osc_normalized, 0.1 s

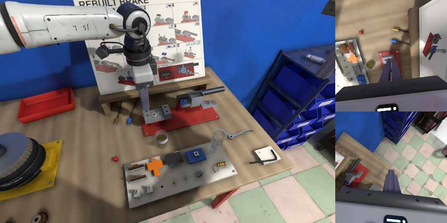R 448 -347 285, 18 -18 -97, -71 -70 0, 0. L 524 76 100, 0 0 -100, 96 28 0, 4. Base. Head 0 48. Camera 149 0 481, 67 0 -74, 0 -100 0

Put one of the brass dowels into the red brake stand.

[0.000, 0.000, 0.000, 0.000, 0.000, 0.000, 1.00, 0.000, -0.002, -0.013, -0.007, 0.000, 0.007, 1.00, 0.000, 0.000, 0.000, 0.000, 0.000]
